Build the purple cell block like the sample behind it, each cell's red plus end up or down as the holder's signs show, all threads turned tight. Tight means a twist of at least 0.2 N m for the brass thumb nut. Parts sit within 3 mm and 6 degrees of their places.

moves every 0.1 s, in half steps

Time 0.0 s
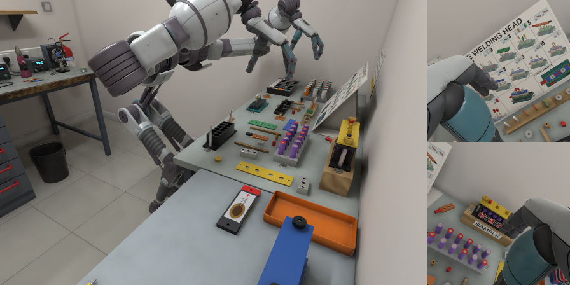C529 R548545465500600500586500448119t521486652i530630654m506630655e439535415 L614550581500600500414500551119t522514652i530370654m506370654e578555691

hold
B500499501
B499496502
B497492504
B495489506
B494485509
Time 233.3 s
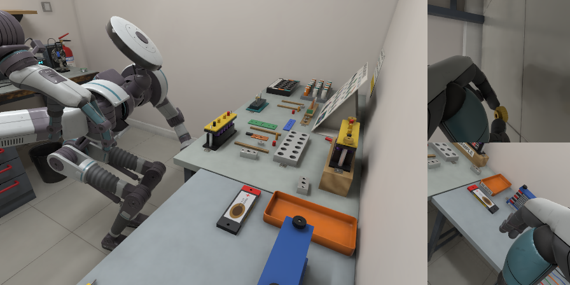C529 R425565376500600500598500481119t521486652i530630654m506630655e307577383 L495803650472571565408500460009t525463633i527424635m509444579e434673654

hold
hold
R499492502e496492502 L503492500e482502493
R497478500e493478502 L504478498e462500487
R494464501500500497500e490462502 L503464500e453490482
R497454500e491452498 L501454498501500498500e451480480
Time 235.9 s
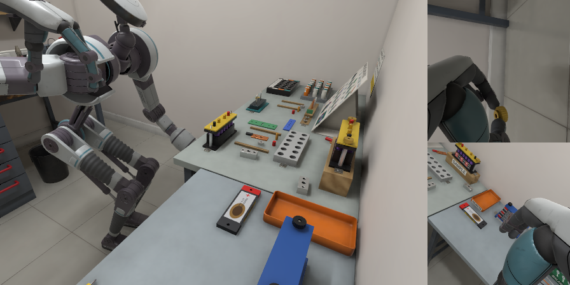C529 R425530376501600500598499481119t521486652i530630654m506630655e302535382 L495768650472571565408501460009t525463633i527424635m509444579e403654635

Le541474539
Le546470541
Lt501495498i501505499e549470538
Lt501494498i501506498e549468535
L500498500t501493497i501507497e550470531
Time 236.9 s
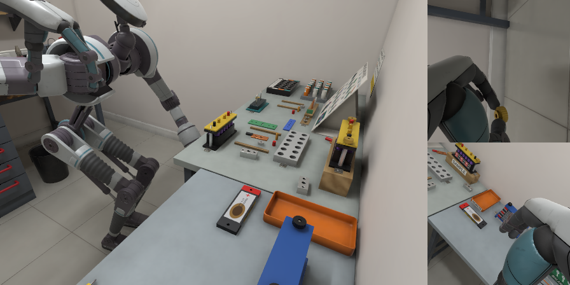C529 R425530376501600500598499481119t521486652i530630654m506630655e302535382 L495768650472570565408501460009t524463633i527425635m509444579e429640650

Le551474511
Le550474508
Lt502490495i502510495e547474506
Lt501491496i501508496e547476503
Lt501493497i501507497e547476500
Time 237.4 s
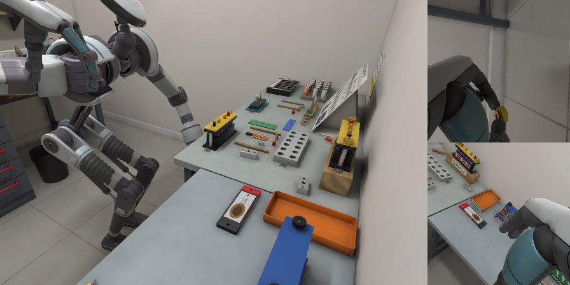C529 R425530376501600500598499481119t521486652i530630654m506630655e302535382 L495768650472571565408501460009t524463634i527425636m509444579e442633652

Lt501494497i501506497e548476498
Lt501495498i501504498e548478496
L500500500t501496498e546478494
Lt501495497i501505498e546478491
Lt500494497e546478489
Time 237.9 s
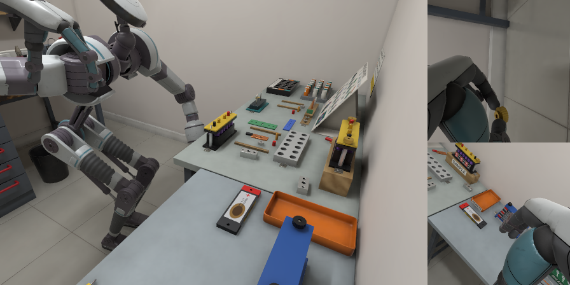C529 R425530376501600500598499481119t521486652i530630654m506630655e302535382 L495768651472571565408501460009t525464634i527425636m509444579e454628650

Lt500492497i501507497e546480486
Le545480483
L500498500t501493497i501506497e547480481
Le546480479
Lt501494498i501505498
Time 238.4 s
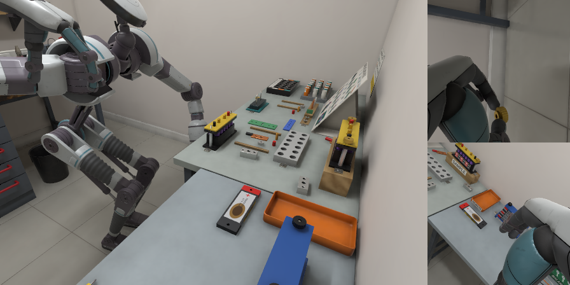C529 R425530376501600500598499481119t521486652i530630654m506630655e302535382 L495768651472571565408501460009t525463634i526425636m509444579e467622646

Lt501493497i501506497
Lt501494497i501505498
Lt500495498i500504499e507498498
hold
Lm500500501
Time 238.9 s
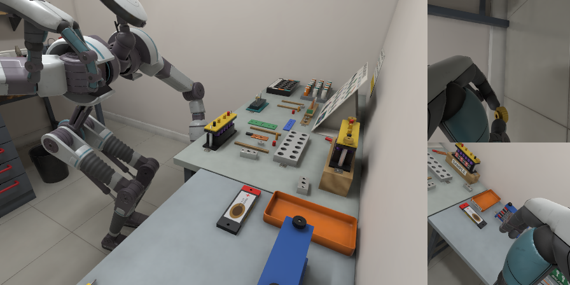C529 R425530376501600500598499481119t521486652i530630654m506630655e302535382 L495768650472571565408501460009t525463634i526425636m509444579e468622645

L503490500499500502500t500496498
L504476498497500500500i500503498m500500502
L509452495494500498500m500501502
L512428492491500495500t500497499m500501502e499438551
L515406492488500495500m500501502e496422561
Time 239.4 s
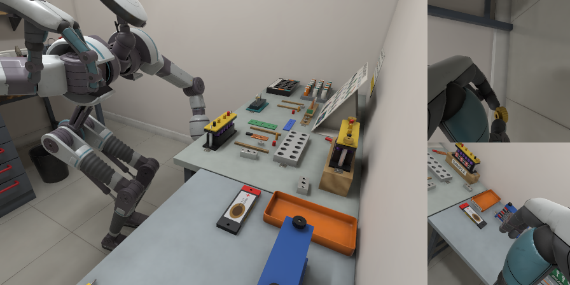C529 R425530376501600500598499481119t521486652i530630654m506630655e302535382 L497758649473574562408500460008t524464634i526425636m509445581e468614652

L516396490488498495500t501496498m500500501e488414565
L516390490488498495500t501495498i501504499e480414564
L515390489487500494500m500499498e475416562
L516390490487500494500t500494498i501505498e467418558
L517390488488500495500m500499498e464422553
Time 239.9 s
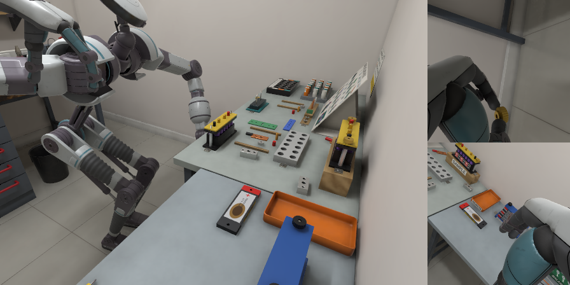C529 R425530376501600500598499481119t521486652i530630654m506630655e302535382 L501729646477582552408500460009t525464634i527425636m509444581e462591669

L519390490488500495500m500500498e459424549
L516390490488498495500e453428547
L516390490487498494500e449430543
L517390488485500496500
L517392488487500497500
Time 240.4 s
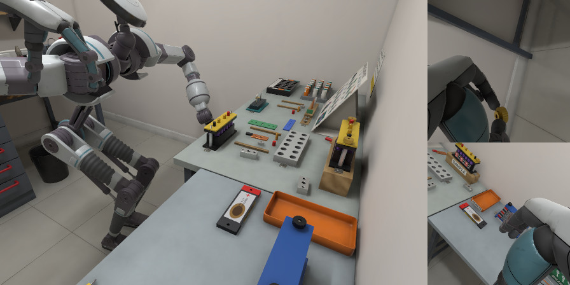C529 R425530376501600500598499481119t521486652i530630654m506630655e302535382 L506700642482589542408500460009t525464634i527425636m509444579e449572681

L517392488488500495500
L516392490487500494500
L518390491487500494500
L519392490487500494500
L517392488487500494500
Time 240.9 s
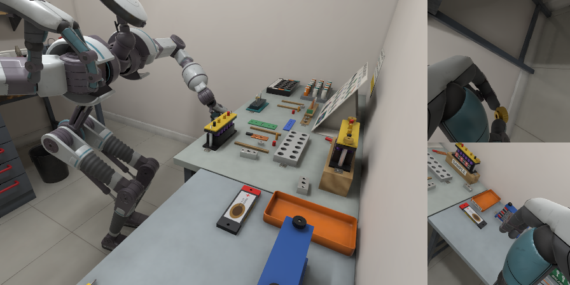C529 R425530376501600500598499481119t521486652i530630654m506630655e302535382 L511671638487594531408500460009t524464634i527425636m509444579e433558688

L517392488487500494500
L517392488488500495500
L516392490488500495500e447478511
L516392490487498494500e445488509
L517392488487498494500
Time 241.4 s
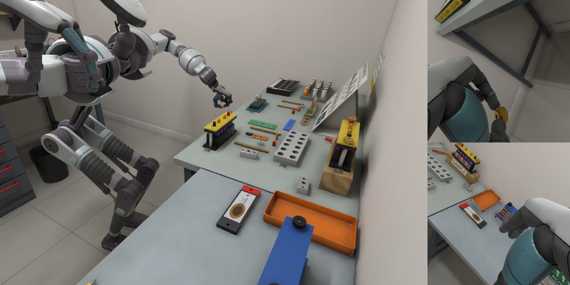C529 R425530376501600500598499481119t521486652i530630654m506630655e302535381 L516641635492598519409500460009t524464634i527425636m509444579e418550691

L519394487485500496500
L521396484484502494500
L524398478482500493500
L527400468484502492500
L532406462485508493500
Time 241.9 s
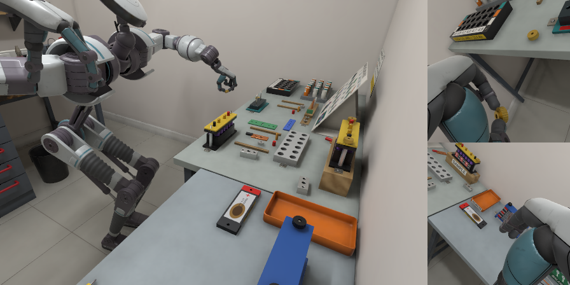C529 R425530376501600500598499481119t521486652i530630654m506630655e302535382 L523613628498600505408500460009t524464634i527425636m509444579e412548692

L537414453490516497500
L541418441496522499500
L545428431500526500500
L548438423500530500500
L549448419500532500500
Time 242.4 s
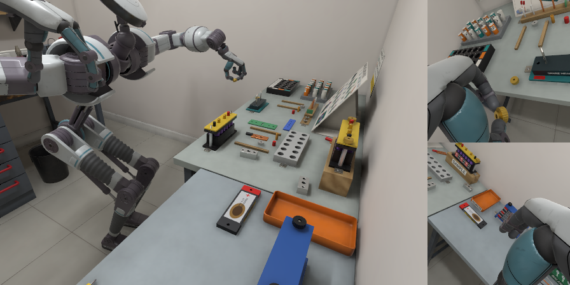C529 R425530376501600500598499481119t521486652i530630654m506630655e302535382 L534592611500600501402500480009t524464634i527425636m509444579e428550690

L552454416500532500500
L553460411498534499500
L554468410498534499500e591496469
L552476413497534500500
L551482417495532503500
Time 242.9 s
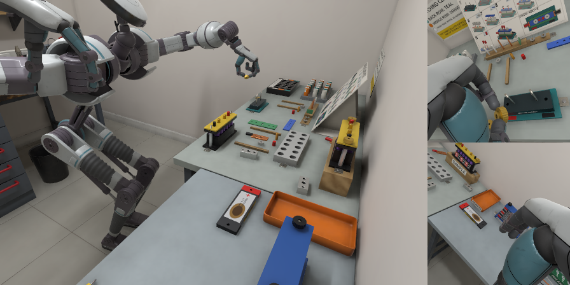C529 R425530376501600500598499481119t521486652i530630654m506630655e302535382 L548582588500600500401500512009t524464634i527425636m509444579e453550681

L547494427486528507500
L541500441477524509500t501495498
L538504451471522513500
L535506454470522514500
L537510455472522515500e532506480
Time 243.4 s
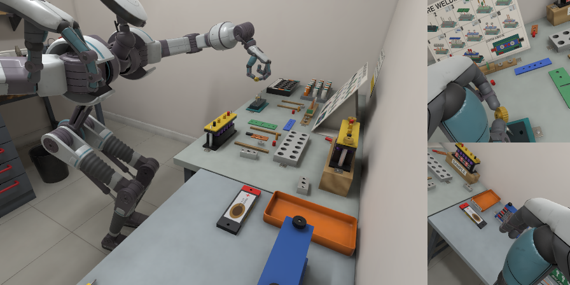C529 R425530376501600500598499481119t521486652i530630654m506630655e302535382 L559582570487598482407494536009t525464634i527425636m509444579e467552674

L538514454472522515500
L540514452470520514500
L538518454472520515500
L536516457473520514500
L533518457473522514500
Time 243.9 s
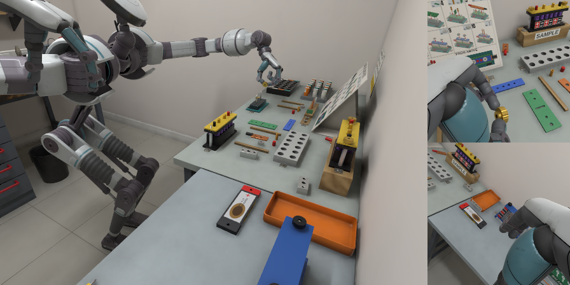C529 R425530376501600500598499481119t521486652i530630654m506630655e302535382 L568585556468587463417493555009t525464634i527425636m509444579e479557665

L530520460472522515500i500504498
L528524466472520515500
L525526474473520514500
L519524477477518512500t501494497i501505498
L518530476485512508500e528526466
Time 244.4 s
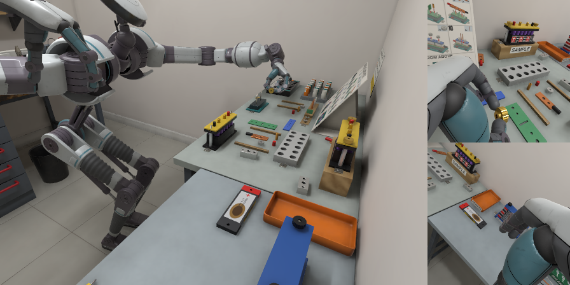C529 R425530376501600500598499481119t521486652i530630654m506630655e302535382 L574591547449571452430499572009t525464634i526425636m509444579e490568653

L517540473493504505500e523518472
L515548476t501495498i501504498
L513552482500500500500t500496498
L509556489t500497499i500502499m500500501
L504558493m500500503
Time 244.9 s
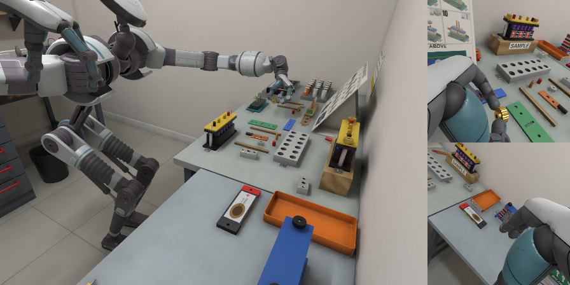C529 R425530376501600500598499481119t521486652i530630654m506630655e302535381 L578603542446569451432500573009t525464634i527425636m509444579e494574647

L503558497m500501504e498520496
L501556498m500501504e497518497
L500548500e497516497
L499538502e497514497
L500522500e498508499
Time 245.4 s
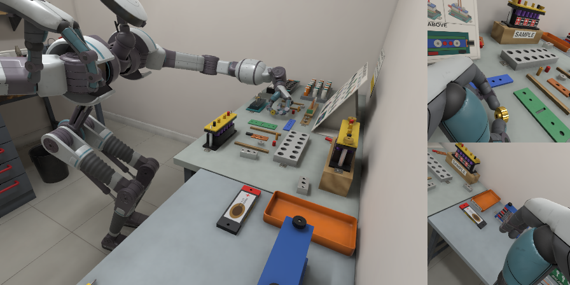C529 R425530376501600500598499481119t521486652i530630654m506630655e302535382 L578617541447569451432499573008t525464634i526425636m509446584e494579646

L500510500
hold
hold
hold
L500502500
L500506500
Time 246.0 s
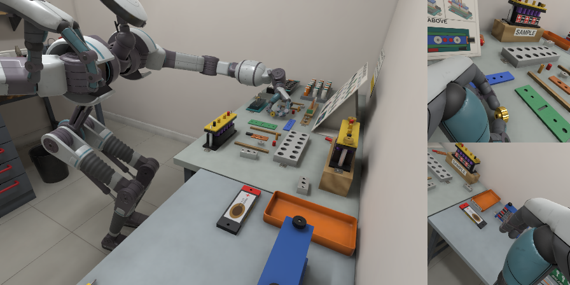C529 R425530376501600500598499481119t521486652i530630654m506630655e302535382 L578619541447569451432500573008t525464634i526425636m509446584e494580646

L501508498499500502500
L501506498
L500506500
hold
L500504500
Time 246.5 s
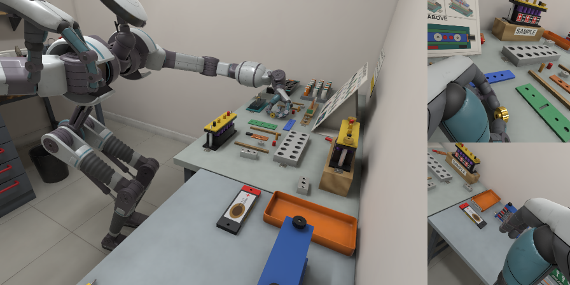C529 R425530376501600500598499481119t521486652i530630654m506630655e302535382 L578620541446568450432500573008t525464634i526425636m509446584e494581645

L500504500
L500504500
L500504500
hold
L500500500
Lm500500501
hold
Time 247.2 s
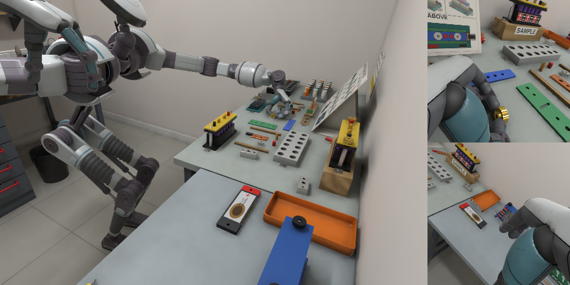C529 R425530376501600500598499481119t521486652i530630654m506630655e302535382 L578621541446568450432499573008t525464634i526425636m509446584e494581645

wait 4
Lt500499500i500501500
Lt500501500i500499500
hold
Lt500501500i500499500
Lt500502500i500498500
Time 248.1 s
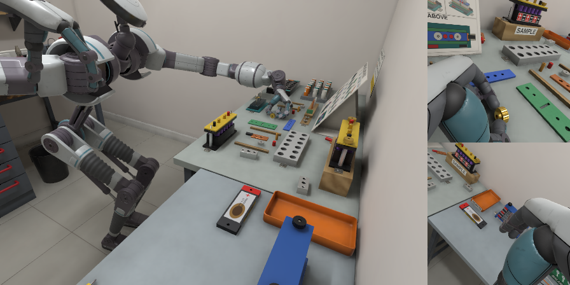C529 R425530376501600500598499481119t521486652i530630654m506630655e302535382 L578621541446568450432499573010t525465634i526424636m509446585e494581645

Lt500503500i499497500
Lt500506500i499492500m500500502
Lt500507501i499491500m500500505
Lt499504500m500500506
Lt499500499m500500505
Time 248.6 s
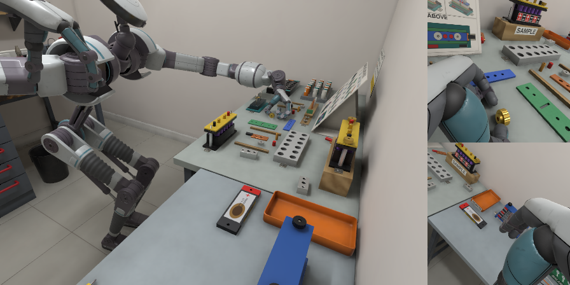C529 R425530376501600500598499481119t521486652i530630654m506630655e302535382 L578621541446568450432499573022t525472634i525414636m509446589e494581645

Li500499499
L500500500501500498500m500500502
L498498499509498489500
L498496499518498478500
L496492499523496475500
